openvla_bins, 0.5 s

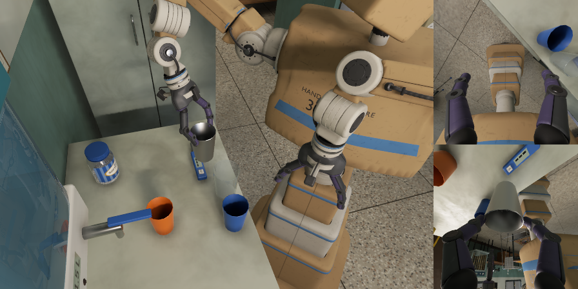R -38 -38 818, 36 76 54, 46 -65 61, 64, tips 0 -44 146, 0 37 146. L 213 106 690, 0 68 73, -87 -36 34, 126, tips 0 75 146, 0 -74 147. Camera 796, 0 -68 -73

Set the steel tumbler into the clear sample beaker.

175 151 107 129 89 85 100 128 128 128 128 128 128 128 128 128 128 128 128 255 128 128 128 128 128 128
